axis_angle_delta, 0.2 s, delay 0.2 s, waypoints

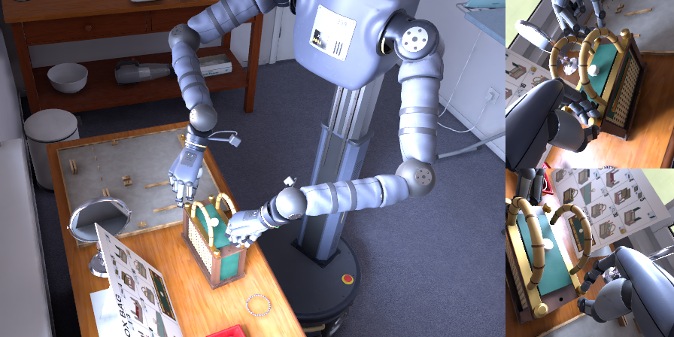R 552 -75 167, 0 0 -100, 93 37 0, 21, tips 15 29 124, 22 50 120, 8 81 129, -10 41 66, -22 39 60. L 546 125 146, 0 0 -100, -48 88 0, 7, tips 13 -36 123, 24 -58 126, 5 -57 124, -10 -43 56, -22 -41 51. Base. Camera 1247 684 1202, -58 -46 -67, -68 73 9

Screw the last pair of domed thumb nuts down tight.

right position: 0.0 -0.1 0.0; rotation: 0.37 -0.49 -0.79 0.3; gripper: 2.0; thumb: 0.0 0.0 0.0; index: 0.2 1.5 0.5; middle: -0.2 -1.4 -0.4; ring: 0.0 0.0 -0.1; little: 0.0 0.0 0.0
left position: 0.0 -0.1 0.1; rotation: 0.51 0.29 0.81 0.3; gripper: 0.0; thumb: 0.1 -2.3 -1.0; index: -0.2 0.9 -0.4; middle: 0.0 1.1 -0.6; ring: 0.1 0.1 0.1; little: 0.1 0.1 0.1
base: 0.0 0.0 0.0
